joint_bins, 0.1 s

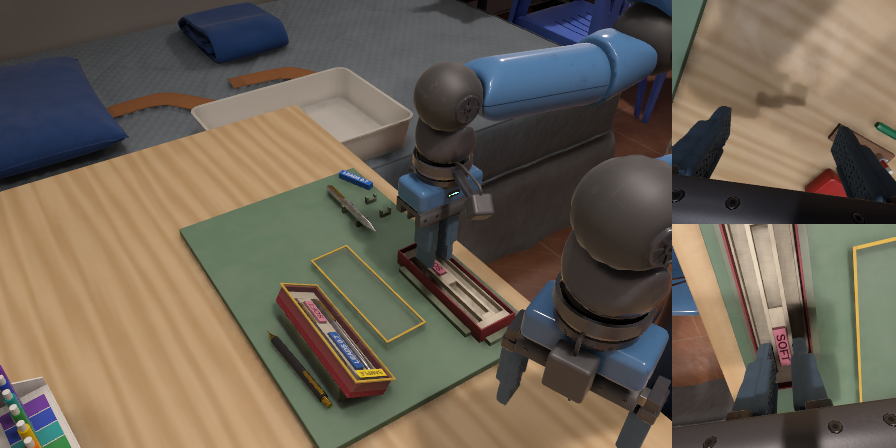R joints 23 -12 109 1 -96 87, 340 -322 53, 1 1 -100, 94 -34 1, 18. L joints -33 30 67 0 -97 33, 526 -75 120, 0 0 -100, 0 100 0, 94. Torso joints 755. Camera 896 -12 597, -59 -51 -62, -64 77 -3

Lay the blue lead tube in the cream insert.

134 128 130 128 127 118 63 128 128 128 128 128 128 255 128
